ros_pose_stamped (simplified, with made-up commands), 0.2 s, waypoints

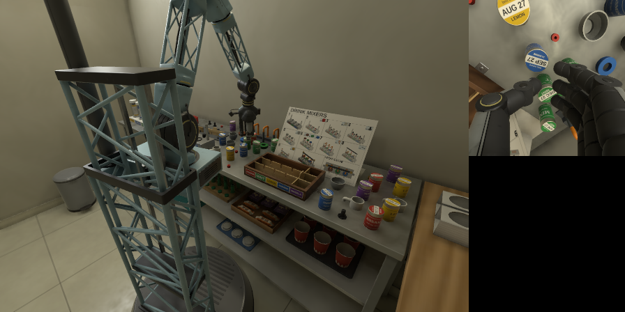R 571 -45 928, 16 9 -98, 82 55 18, 16, tips 0 -20 176, 30 18 178, 0 19 178, -30 18 178. Base. Camera -435 -511 1367, 78 43 -46, 47 -88 -3
pose: {position: {x: 0.5712, y: -0.0445, z: 0.9279}, orientation: {x: 0.468, y: 0.879, z: 0.076, w: 0.049}}
gripper: {position: 0.0159}
thumb: {thumb_x: 0.0000, thumb_y: -0.0204, thumb_z: 0.1756}
index: {index_x: 0.0303, index_y: 0.0184, index_z: 0.1778}
middle: {middle_x: 0.0000, middle_y: 0.0188, middle_z: 0.1782}
ring: {ring_x: -0.0303, ring_y: 0.0183, ring_z: 0.1780}
base: {forward: 0.0000, left: 0.0000, turn_left: 0.000}

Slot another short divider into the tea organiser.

pose: {position: {x: 0.5966, y: 0.0050, z: 0.9278}, orientation: {x: 0.517, y: 0.851, z: 0.077, w: 0.054}}
gripper: {position: 0.0161}
thumb: {thumb_x: 0.0000, thumb_y: -0.0213, thumb_z: 0.1756}
index: {index_x: 0.0303, index_y: 0.0185, index_z: 0.1777}
middle: {middle_x: 0.0000, middle_y: 0.0191, middle_z: 0.1783}
ring: {ring_x: -0.0303, ring_y: 0.0178, ring_z: 0.1782}
